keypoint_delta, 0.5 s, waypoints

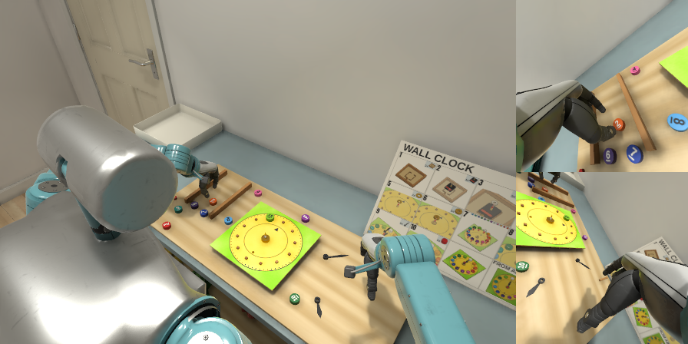R 218 652 448, 0 100 0, 9 -1 100, 68, tips 15 -11 124, 15 100 125, 6 44 74. L -186 728 824, 0 100 0, -41 0 -91, 19, tips 15 -23 124, 15 -71 125, 7 -43 74. Base. Camera 801, -3 62 78, 100 4 0

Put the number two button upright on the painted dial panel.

R500500500503500534497501467t500523501i500474500m500500500 L502542502496500494501501502t500500500i500499500m500500500
